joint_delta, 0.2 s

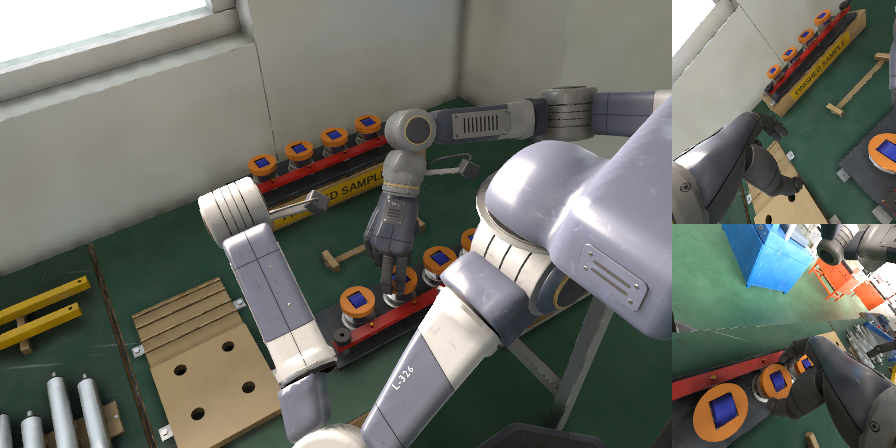R joints -11 68 -72 68 94 -76 -57, 339 195 80, -1 0 -100, -63 78 0, 57, tips 15 11 125, 24 83 126, 6 84 125, -10 41 58, -21 41 53. L joints 92 65 -68 106 77 -80 -11, 423 399 153, 0 0 -100, -96 27 0, 66, tips 15 -6 125, 24 -87 126, 6 -88 125, -10 -40 66, -22 -39 60. Torso joints 586. Base. Camera -158 553 760, 66 -33 -68, -51 -86 -8

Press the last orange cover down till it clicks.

R497504503496502496500473t501520497i499489499m500489498r500500503l500499503 L500500500500500500500499t500500500i500501500m500501500r500500500l500500500 B500500500
